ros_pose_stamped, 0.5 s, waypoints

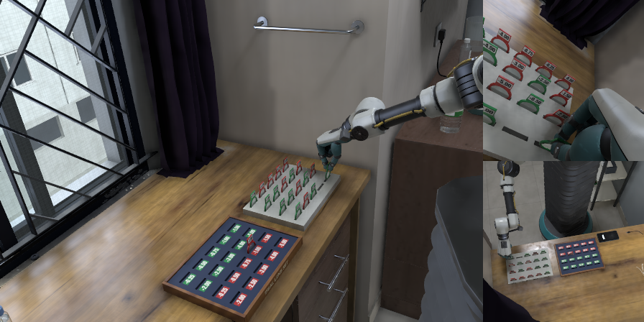R 300 -694 818, 6 -3 -100, 87 -49 7, 0, tips 15 37 125, 17 51 125, 6 43 68, -10 40 61, -21 40 55. Base. Camera 315 503 1531, 18 -85 -50, -98 -15 -9
pose: {position: {x: 0.2996, y: -0.6938, z: 0.8176}, orientation: {x: 0.862, y: 0.506, z: 0.019, w: 0.027}}
gripper: {position: 0.0000}
thumb: {thumb_x: 0.0150, thumb_y: 0.0369, thumb_z: 0.1246}
index: {index_x: 0.0167, index_y: 0.0506, index_z: 0.1253}
middle: {middle_x: 0.0063, middle_y: 0.0432, middle_z: 0.0677}
ring: {ring_x: -0.0095, ring_y: 0.0403, ring_z: 0.0607}
little: {little_x: -0.0215, little_y: 0.0401, little_z: 0.0550}
base: {forward: 0.0000, left: 0.0000, turn_left: 0.000}

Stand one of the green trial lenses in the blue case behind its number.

pose: {position: {x: 0.3332, y: -0.6500, z: 0.8705}, orientation: {x: 0.862, y: 0.506, z: 0.019, w: 0.026}}
gripper: {position: 0.0002}
thumb: {thumb_x: 0.0159, thumb_y: 0.0448, thumb_z: 0.1221}
index: {index_x: 0.0169, index_y: 0.0475, index_z: 0.1242}
middle: {middle_x: 0.0063, middle_y: 0.0442, middle_z: 0.0665}
ring: {ring_x: -0.0101, ring_y: 0.0408, ring_z: 0.0598}
little: {little_x: -0.0213, little_y: 0.0404, little_z: 0.0542}
